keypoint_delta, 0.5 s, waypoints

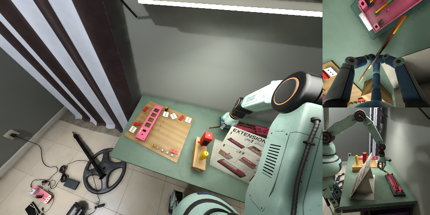R 436 721 384, 0 100 6, 15 5 -99, 2, tips 0 -11 145, 6 4 143, -6 4 144. Base. Camera 803, 0 79 61, 100 0 0

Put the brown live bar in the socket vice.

R630500507510499501496500510t500508496i492495495m507495495 B500500500
